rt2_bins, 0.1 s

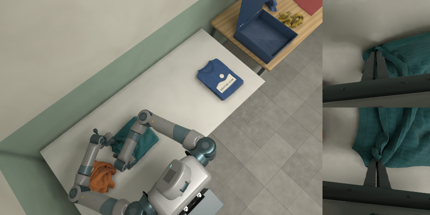R 368 121 834, 0 -22 -97, 0 -97 22, 4. L 601 141 833, 0 -22 -97, 0 -97 22, 5. Base. Camera 110 50 2425, 26 -23 -94, -67 -74 -1

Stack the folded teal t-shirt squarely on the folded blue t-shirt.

0 128 128 127 135 128 128 241 128 128 127 137 129 128 242 128 128 128
